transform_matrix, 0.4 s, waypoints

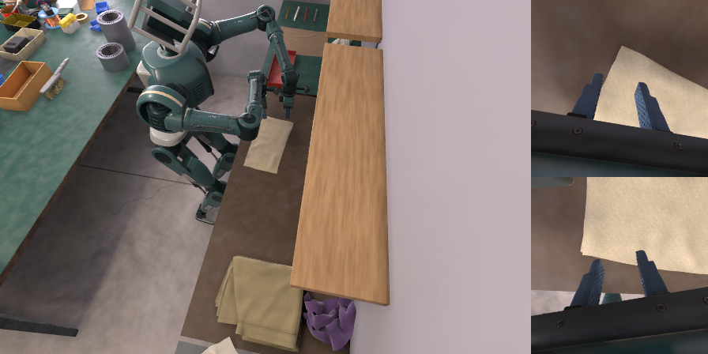R 359 114 875, 17 0 -99, 26 -96 4, 42. L 471 157 857, 3 -3 -100, 10 -99 4, 42. Base. Camera 548 -892 1929, -9 52 -85, 98 18 0
right matrix: 0.951 0.261 0.167 0.359 0.264 -0.964 0.001 0.114 0.161 0.043 -0.986 0.875; gripper: 0.042
left matrix: 0.995 0.096 0.026 0.471 0.097 -0.995 -0.033 0.157 0.023 0.035 -0.999 0.857; gripper: 0.042
base: 0.000 0.000 0.000

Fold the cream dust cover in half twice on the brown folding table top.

right matrix: 0.973 -0.091 0.213 0.362 -0.077 -0.994 -0.072 0.168 0.218 0.054 -0.974 0.849
left matrix: 0.993 -0.108 0.041 0.480 -0.105 -0.993 -0.055 0.155 0.047 0.050 -0.998 0.847
